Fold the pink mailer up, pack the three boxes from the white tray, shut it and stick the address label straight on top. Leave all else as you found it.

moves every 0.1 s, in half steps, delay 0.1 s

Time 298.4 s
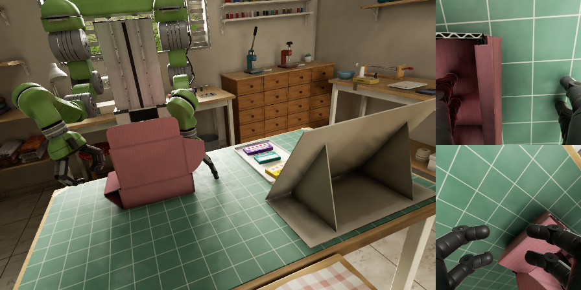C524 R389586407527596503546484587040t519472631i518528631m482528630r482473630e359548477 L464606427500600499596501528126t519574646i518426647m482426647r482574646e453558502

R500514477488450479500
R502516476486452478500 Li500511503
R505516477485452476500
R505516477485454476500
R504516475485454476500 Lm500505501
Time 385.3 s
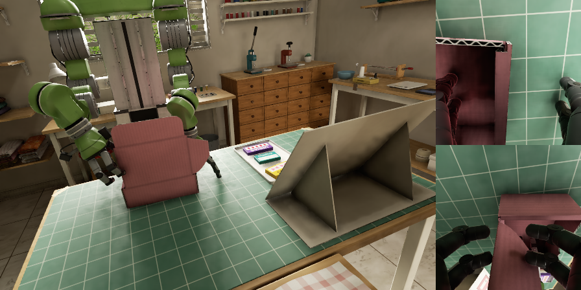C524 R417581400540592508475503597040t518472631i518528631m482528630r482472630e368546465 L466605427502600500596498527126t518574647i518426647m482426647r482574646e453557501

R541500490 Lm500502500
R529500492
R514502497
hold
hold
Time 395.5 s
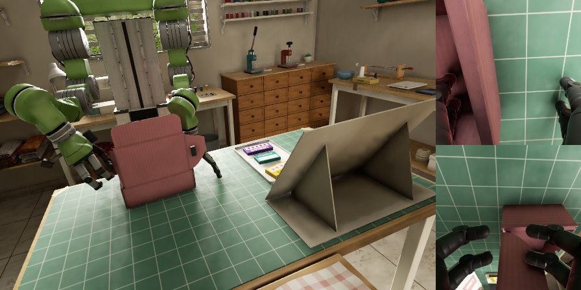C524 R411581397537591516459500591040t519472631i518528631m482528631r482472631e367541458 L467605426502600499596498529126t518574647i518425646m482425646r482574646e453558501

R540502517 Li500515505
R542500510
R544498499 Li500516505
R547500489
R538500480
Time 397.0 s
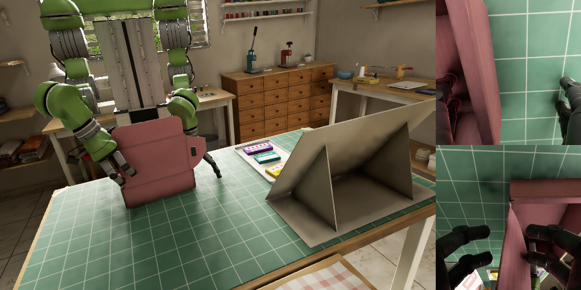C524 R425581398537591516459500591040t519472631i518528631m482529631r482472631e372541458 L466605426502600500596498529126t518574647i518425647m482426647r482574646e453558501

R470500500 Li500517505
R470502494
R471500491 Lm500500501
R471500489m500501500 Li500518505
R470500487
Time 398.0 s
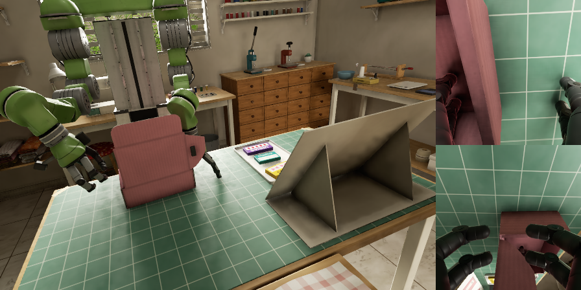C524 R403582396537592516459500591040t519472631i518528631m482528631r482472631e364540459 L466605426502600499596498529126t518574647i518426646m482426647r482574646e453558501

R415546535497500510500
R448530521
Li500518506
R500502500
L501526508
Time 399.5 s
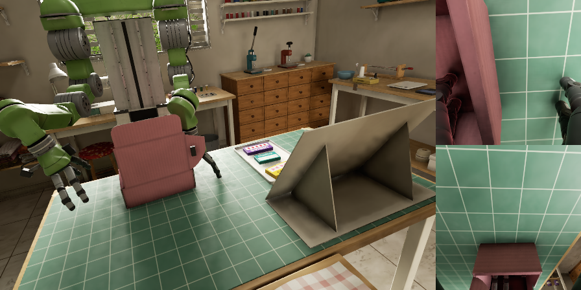C524 R387591402532594514459500591126t519399627i518601629m482602629r482398629e358545468 L466605426502600499596498529126t518574647i518426647m482426647r482574646e453558501

R500492500e501488502 L501516508e491494505
R500476500e500474500 L501502508i500519505e492480503
R500458500e501458502 L501480508e493464505
R499448504e501450502 L500460506e494452502
R500440506e500446500 L499444504i500501500e496446499
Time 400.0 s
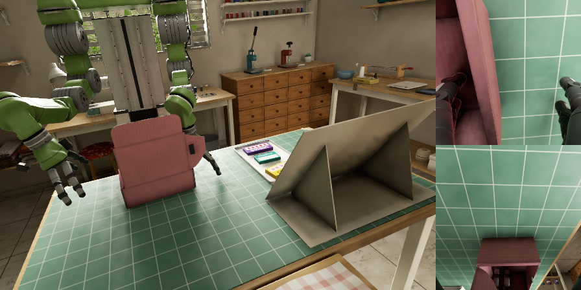C524 R386585401532594514460500591126t519399627i518602629m482602629r482398629e358540468 L466602427505600502596494529117t518574647i518440651m482426647r482574646e453554502

R499442504e501448497 L501442504i500487497e499448496
R501448502e501450497 L501446502i500484496e499452496
R500456500e501454497 L500454500i500488496e499454498
R500466500e500460500 L500466500e500458500
R499480503e500476500 L501480502e500474500
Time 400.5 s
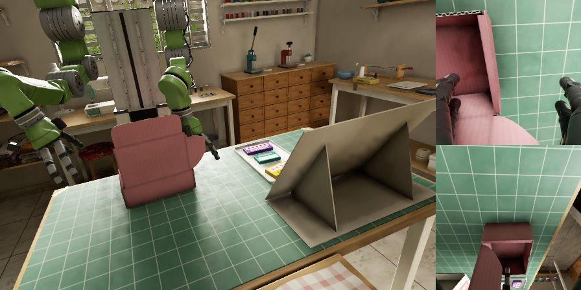C524 R387572402532594514459500591126t519399627i518602629m482602629r482398629e358526469 L466589427508600502596492528126t518574647i518429648m482426647r482574646e452540502

Re500490500
Li500499500
R501498502
hold
Rt500501500i500499500 Lt500499500i500501500r500499500
R506518504t500505504i500494503m500494503r500506503 L515490524498488505500t500493500i500507500m500506500r500493500
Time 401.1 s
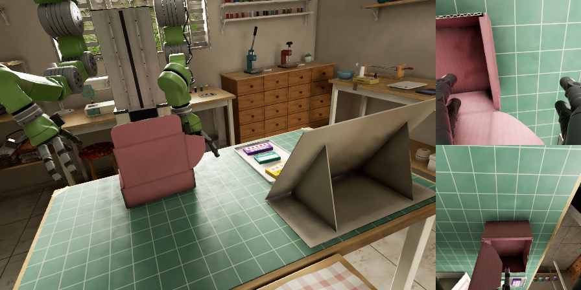C524 R387570402531594514459500591126t519399627i518602629m482602629r482398629e358523469 L467587427508600502596492528126t518574646i518426647m482426647r482574646e452537502

R515550505i500494503 L538474559496472512500t500488500i500512500m500512500r500488500
R520570510498502501500t500506505i500494503m500495503r500506503 L560472578496454512500t500489500i500511500m500511500r500488500
R523574511t500505505i500497502m500495503r500504503 L576486575498442507500t500491500i500511500m500510500r500489500
R523574511t500502501i500497502r500503502 L581498566499436503500t500494500i500511500m500510500r500489500
R527572510t500506504i500488507m500488507r500512507 L581504560501436502500t500495500i500511500m500511500r500489500
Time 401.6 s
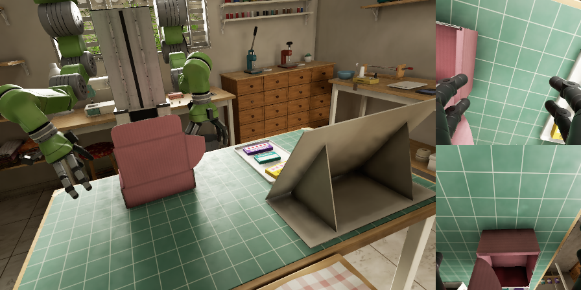C524 R391585403531594514460499592126t519406633i518592635m482594634r482407634e359529470 L480582442500600499579500561102t518559647i518441647m482440647r482558647e454538512

R537564514t500502501i500498501m500499501r500501500 L582506556502436499500t500495500i500511500m500510500r500490500
R550548520t500507505i500493504m500493504r500506504 L582508556502434499500t500494500i500504500m500504500r500495500
R556532525t500499500i500506497m500504498r500495497 L581506560502434499500t500493500i500504500m500504500r500496500
R551520524i500505497m500503498 L581504560502434499500t500501500m500502500
R544514522497502499500 L580504558501436497500t500496500i500514499m500514499r500486499
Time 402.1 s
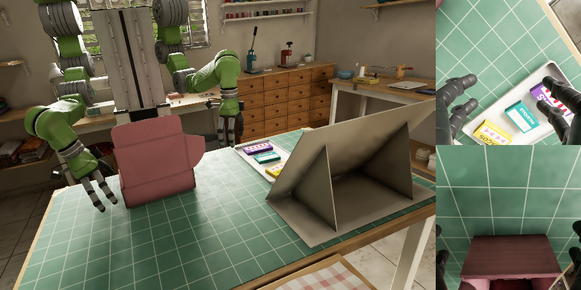C524 R403599408531594514460499592126t519411636i518588638m482589637r482411637e362536473 L502584457499600499531501595082t518550647i518452647m482451647r482547647e457540517

R536510519 L580504558501436497500t500499500i500501500m500501500r500499500
R524506513 L579504559502436499500t500497500i500501500m500502500r500499500
R510502505 L578506557502436499500t500497500i500494500m500496500r500506500
L557504541501452497500
L526500518501478497500
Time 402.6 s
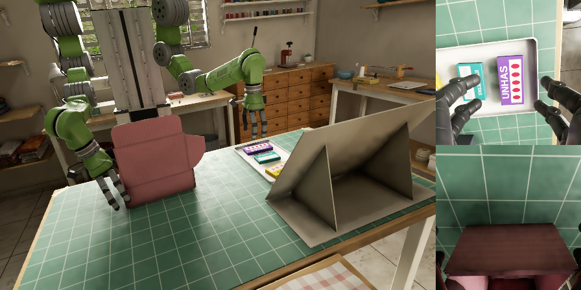C524 R410601411531594513461501592126t519409635i518591635m482592635r482408635e364538475 L523586472499600500473500596076t518548647i518455647m482455647r482544647e463542517

R497498503 Lm500499500
hold
hold
L499498503
hold
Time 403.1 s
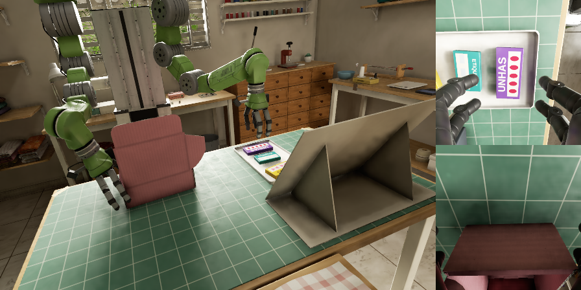C524 R410601411532594513461501592126t519409635i518591635m482592635r482408635e364538475 L525586473500600500468500595076t518546647i518454647m482454647r482546646e464542517

hold
hold
Rt500504503i500497503m500495504r500504503 L498522501t500497500i500503500m500503500r500496500
Rt500509507i500491507m500490507r500510507 L498546501i500505500m500504500r500495500
Rt500512509i500487509m500486509r500513509 L499556503t500489499i500517499m500517499r500483499
Rt500512508i500486509m500499501r500509506 L499554503498502501500t500497500i500502500m500502500r500498500
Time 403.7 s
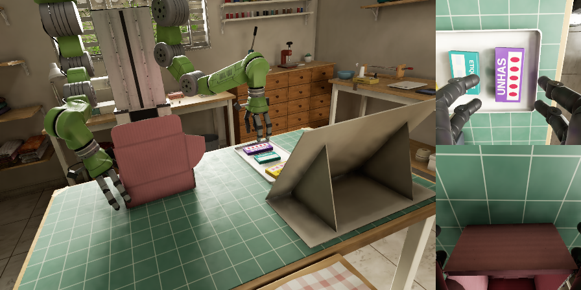C524 R410601411532594513461501592126t519413638i518589638m482588638r482412638e364538475 L525591473500600500468500595072t518544647i518456647m482456647r482543646e464544517

Rt500501500i500496502m500495503r500504502 L499546503t500491499i500511499m500511499r500490499
Rt500500498i500495501m500490504r500508503 L501536502499500498500t500503500i500494500m500494500r500507500
Rt500499498i500497500 L498532501
L496528501
L498516501
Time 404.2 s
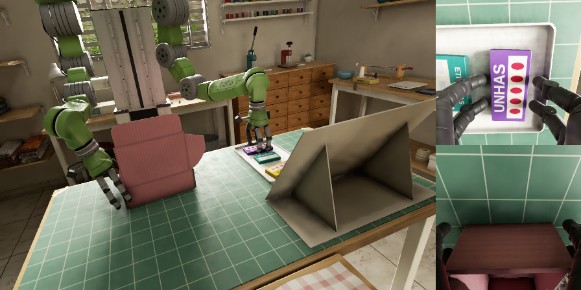C524 R410600411532594513461501592126t519420643i518577644m482583641r482417641e364537475 L525602473500600500469500595059t518538646i518463646m482463647r482537646e463548518

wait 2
Rt500501500i500498500m500492503r500507503 Lm500498500
Rt500502501i500496501m500491504r500509504 L499502503r500500501
Rt500503501i500495502m500489505r500510504 Li500498501
Rt500503501i500495502m500489505r500511504 Lm500498501
Rt500503501i500494502m500487505r500512505
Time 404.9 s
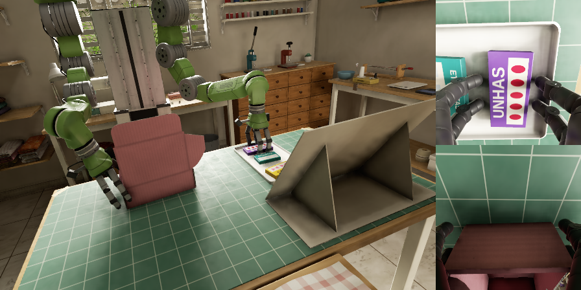C524 R410600411532594513461501592126t519423644i518571646m482580642r482420642e364537475 L525605473500600500469500595066t518541646i518459646m482458646r482541646e463549518

Rt500503502i500494502m500486506r500513506 Lm500501500
Rt500503502i500494502m500484506r500514506
Rt500504501i500494501m500483506r500516506 Lr500501500
Rt500504501i500494501m500482506r500517506 Lt500495500i500504500m500504500r500496500
Rt500491497i500515496m500500502r500499501 Lt500490500i500510500m500509500r500490500
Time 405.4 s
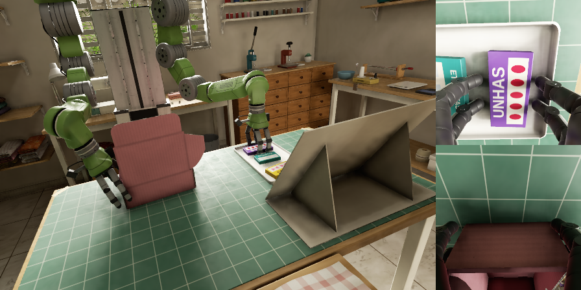C524 R410600411532594513461501592117t519429646i518562648m482578643r482421642e364537475 L525605473500600500469500595066t518541646i518459647m482459647r482541647e463549518

Rt500496501i500512498m500496505r500505505 Lt500488500i500512500m500512500r500488500
Rt500498501m500493506r500508506 Lt500490500i500512500m500511500r500488500
Ri500502500m500488507r500513508 Lt500495500i500505500m500505500r500495500
Rm500484508r500515508 Lt500498499i500504499m500503499
Rm500481509r500518508 Lt500493498i500512497m500512497r500490498
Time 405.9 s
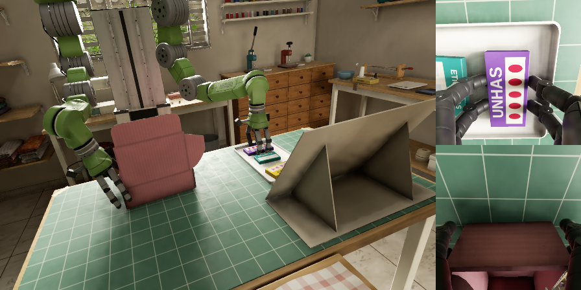C524 R410600411532594513461501592126t519426647i518574646m482585641r482415642e364537475 L525604473500600500469501595049t518531647i518466647m482467647r482532647e463549518

Rm500478509r500521509 Lt500487496i500520495m500520495r500482495
Rm500476510r500523509 L498494501t500485496i500521495m500522494r500479495
Rm500474510r500524509e500504500 L498470501m500520495e502486499
Rm500473510r500525509 L487444494500506500500r500480495
Rm500472510r500526509 L465436481500520500500
Rm500470510r500526509 L441440466500534500500
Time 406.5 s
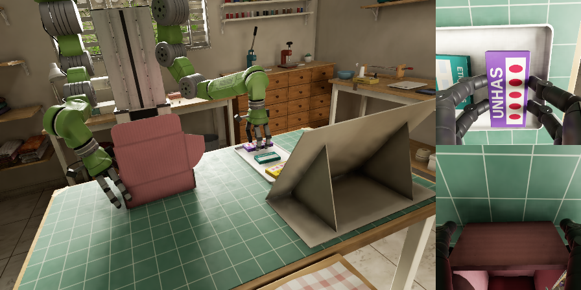C524 R410599410532594513461501592126t519426647i518574646m482583642r482419643e364537475 L525600473500600500469500595046t518530646i518468646m482469646r482531646e462546518

Rm500469511r500527510 L422444454500544500500
Rm500468511r500529510 L411454447501550502500
Rm500467511r500530510 L406464445501554502500
Rm500465511r500532510 L404474445501556502500
Rm500464511r500534510 L401486444501560502500
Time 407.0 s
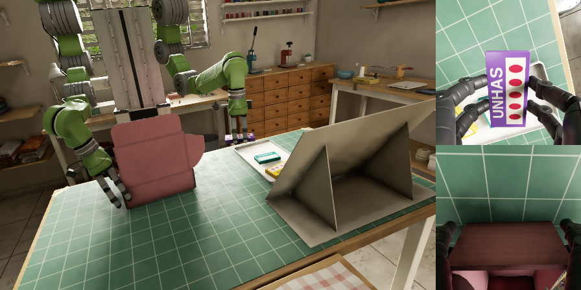C524 R410599411532594513461501592126t519426647i518574646m482581643r482419643e364538475 L507586462501600500505500600046t518530646i518468646m482469646r482531646e457543519

Rm500463511r500534510 L399496445501562502500
Rm500461511r500535510 L398498445499562503500
Rm500460511r500535510 L398498445499562503500
Rm500459511r500536510 L398500445499562503500
Rm500458511r500537510 L398500445499562503500
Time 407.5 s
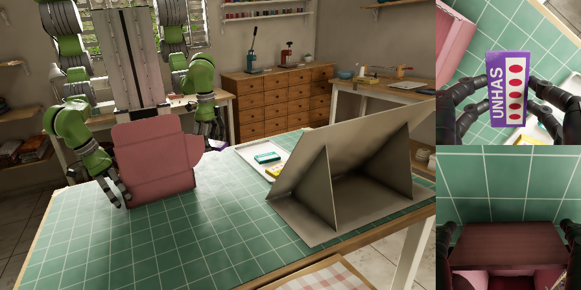C524 R410599410532594513461501592126t519426647i518574646m482581643r482421644e364537475 L481584448501600500557499583046t518530646i518468646m482469646r482531646e453541516

Rm500457511r500538511 L398500447499560503500
Rm500456511r500539511 L398498447498552501500
Rm500455511r500540511 L397498450498534501500
Rr500542511 L396498452499518503500
Rr500543511 L395500455501508502500
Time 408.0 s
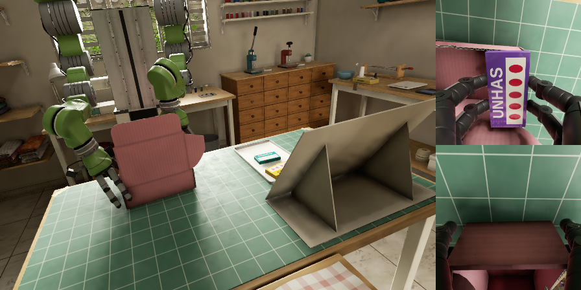C524 R410599410532594513461501592126t519426647i518574646m482580644r482421644e364537475 L451584432501600500591499543046t518530646i518468646m482469646r482531646e450540507

L408498463
Rr500544510 L448498480
hold
R499510504501500502500r500544510
Rm500454511
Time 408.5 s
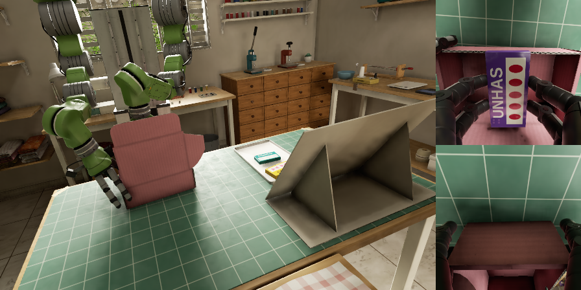C524 R410599410532594513461501592126t519426647i518574646m482580643r482422644e364537475 L433584425501600501592499539046t518530646i518468646m482469646r482531646e445539498

L500498500498500501500
L499500498
L504514488500502500500
Rr500544510 L512532474500504500500
L511548477
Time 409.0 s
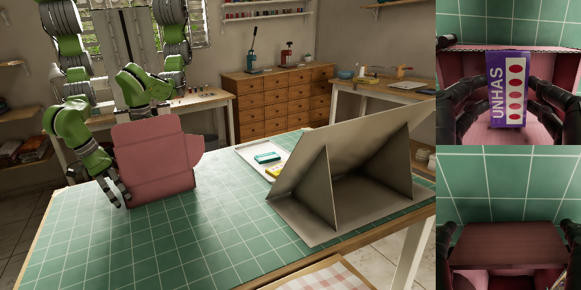C524 R410599410532594513461501592126t519426647i518574646m482580644r482422644e364537475 L434585424500600500592500539046t518530646i518468646m482469646r482531646e445539498

Rm500454510 L505558490
L500562500500500500500
Rm500453510 L501560502
L501550502
Rm500455510 L501538502
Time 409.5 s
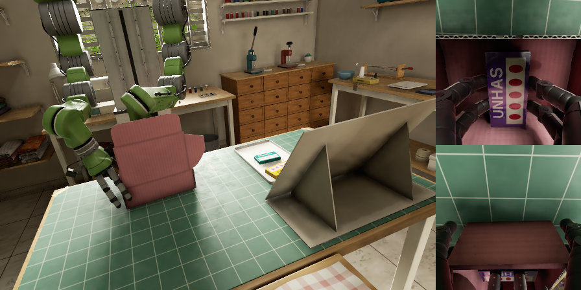C524 R410599410532594513461501592126t519426647i518574646m482578644r482422644e364537475 L435600420500600501593499538046t518530646i518468646m482469646r482531646e445543496

L501520502
Rm500456510 L499506503
hold
L501502502
Lt500488497i500517496m500517496r500483496
